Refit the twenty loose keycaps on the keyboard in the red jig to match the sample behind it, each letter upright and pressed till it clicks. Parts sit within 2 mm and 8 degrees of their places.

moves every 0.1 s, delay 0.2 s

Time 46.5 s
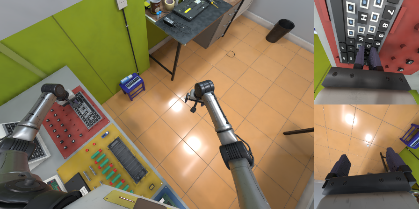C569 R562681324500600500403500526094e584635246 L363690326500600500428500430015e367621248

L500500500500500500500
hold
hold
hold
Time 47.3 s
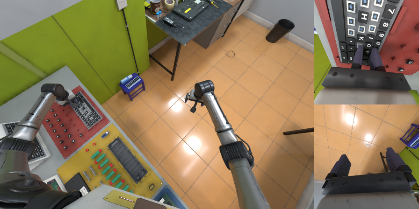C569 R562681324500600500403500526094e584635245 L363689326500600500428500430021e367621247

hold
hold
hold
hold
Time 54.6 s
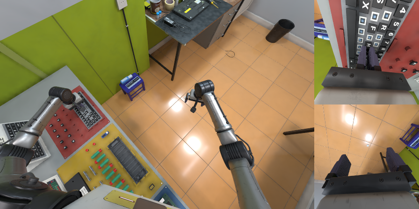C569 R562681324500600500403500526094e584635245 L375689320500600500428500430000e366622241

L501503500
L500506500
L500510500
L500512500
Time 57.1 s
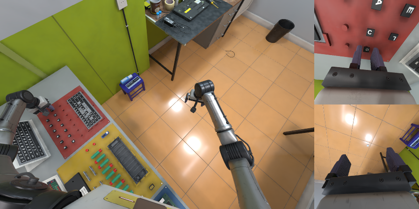C569 R562681324500600500403500526094e584635245 L327687313500600500428500430026e360613244

L500504501
L501508500
L501508500
L500505500500500500484
hold
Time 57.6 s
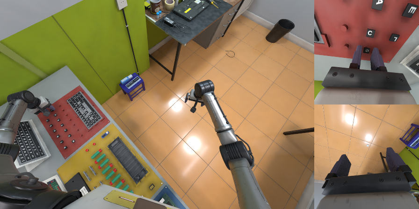C569 R562681324500600500403500526094e584635246 L328689313500600500428500431026e361614244

hold
hold
hold
hold
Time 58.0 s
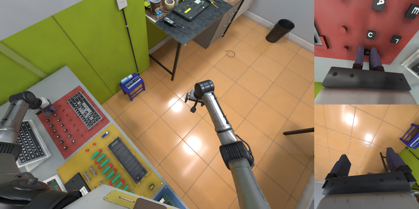C569 R562681324500600500403500526094e584635245 L328690313500600500428500431015e361614245

L500499500500500500494
L500495500
L502491500
L509490500
L519493500
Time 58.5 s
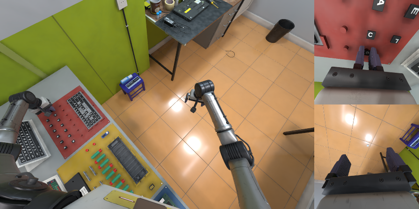C569 R562681324500600500403500526094e584635245 L328688313500600500428500430015e361613244

L533495500
L544497500e496499484
L553499499e497501486
L558500499
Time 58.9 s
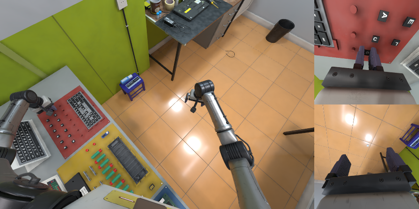C569 R562681324500600500403500526094e584635246 L340686313500600500428500430015e359613238

L561500500
L560501500
L556502500
L550504500
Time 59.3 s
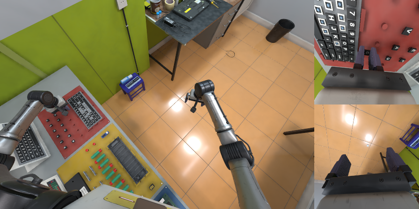C568 R560681326500600500403500525094e582635248 L362686313500600500429500430015e358616235

L538505501
L527506500
L514505500
L504504500
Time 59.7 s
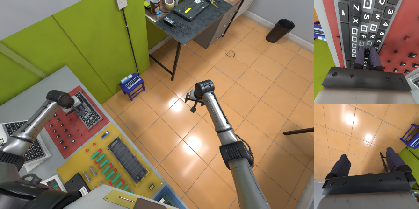C568 R560681326500600500403500525094e582636248 L377687313500600500429500430015e362621236

hold
hold
L500500500
hold
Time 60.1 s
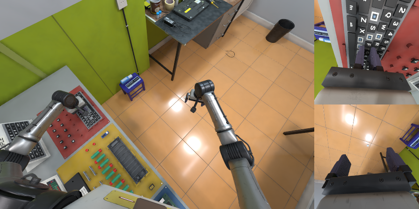C568 R559681326500600500403500525094e582636248 L380688313500600500429500430015e363622236

L500501500
L500502500
L500504500
L500504500
L500503500500499500510
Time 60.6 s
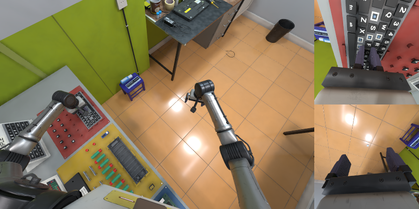C568 R559681326500600500403500525094e582636248 L380689313500600500429500430015e363623236

L500501500500499500506
hold
hold
hold
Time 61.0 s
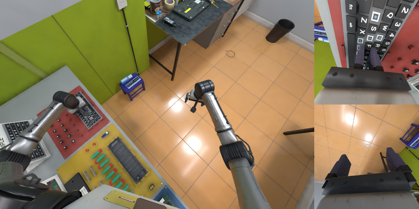C568 R559681326500600500403500525094e582636248 L380690313500600500429500429019e363623236

hold
hold
L500498500
L500496500500500500479
L500496500
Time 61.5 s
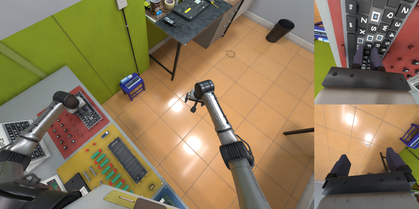C568 R559681326500600500403500525094e582636248 L380690313500600500429500429017e363623236

hold
hold
hold
L500503500
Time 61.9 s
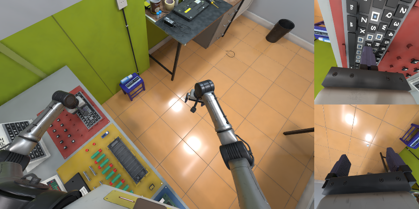C568 R559681326500600500403500525094e582636248 L380689313500600500429500429000e363622236

L500506500
L500510500
L500512500
L501513499
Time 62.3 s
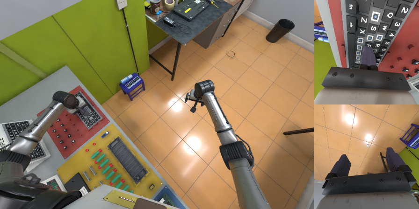C568 R559681326500600500403500525094e582635248 L380690313500600500429500429000e363623236

hold
hold
hold
L500503499
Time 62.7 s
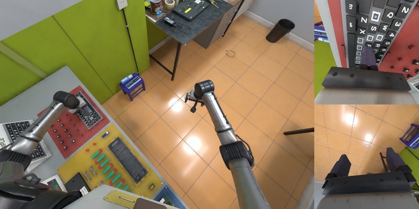C569 R562681324500600500403500526094e584635246 L382690313500600500429500430000e365623236

L499495499500498500526
L490490498500487500500
L477488496501473500500
L462491493500461501500
L451495491500455500500
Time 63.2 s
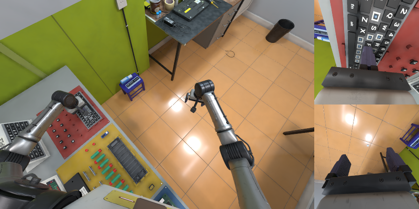C568 R559681326500600500403500525094e582635248 L375687312500600500444500417010e362622234

L443498490500451500500
L439500489500449500500
L440501489500449501500
L446502490500452501500
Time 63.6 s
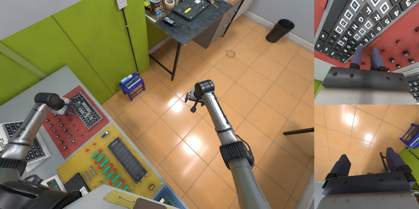C568 R559681326500600500403500525094e582635248 L353686308501600500510500400026e363624228

L458503493500458501500
L470504495500465501500e502502507
L484504498500479501500
L494503500
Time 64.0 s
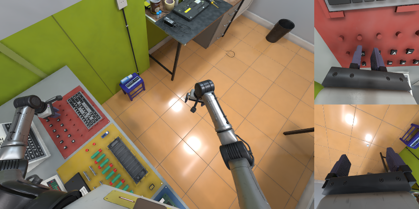C568 R559681326500600500403500525094e582635248 L336687305500600500561500421026e364625230

L499502501500499500500
hold
hold
hold
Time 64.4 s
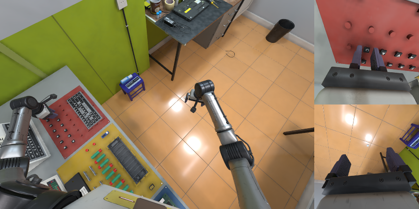C569 R562681324500600500403500526094e584635245 L336687305500600500570500429026e366625231

L500503499
L500507499500501500500
L501507500
L501505500500500500484
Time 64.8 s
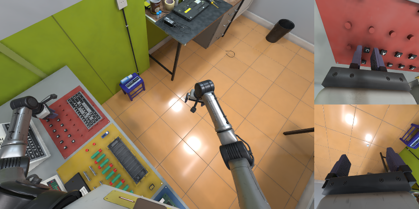C569 R562681324500600500403500526094e584635246 L335689305500600500570500428026e366626231

L500502501
hold
hold
hold
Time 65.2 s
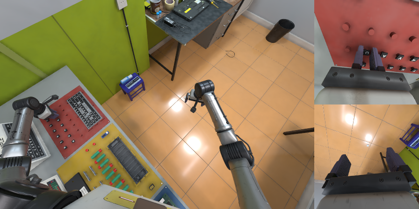C569 R562681324500600500403500526094e584635245 L336690305500600500570500428015e367626232

hold
L500499500500500500494
L500495500
L501491500500502500500
L509490501500511500500
L519493502500521500500
